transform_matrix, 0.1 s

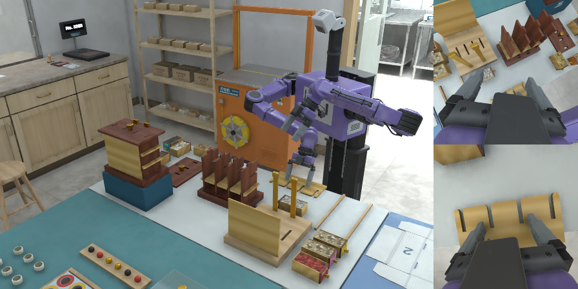R 360 137 25, 41 16 -90, 36 -93 0, 94. L 468 187 313, 57 -16 -81, -28 -96 0, 94. Base. Camera 1497 1310 1009, -46 -77 -44, -85 53 -3
right matrix: 0.839 0.361 0.407 0.360 0.324 -0.933 0.158 0.137 0.437 0.000 -0.900 0.025; gripper: 0.094
left matrix: 0.775 -0.280 0.566 0.468 -0.228 -0.960 -0.163 0.187 0.589 -0.003 -0.808 0.313; gripper: 0.094
base: 0.000 0.000 0.000

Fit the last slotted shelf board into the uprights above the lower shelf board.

right matrix: 0.844 0.360 0.397 0.345 0.325 -0.933 0.153 0.132 0.426 0.000 -0.905 0.021
left matrix: 0.776 -0.280 0.565 0.468 -0.228 -0.960 -0.163 0.187 0.588 -0.003 -0.809 0.313
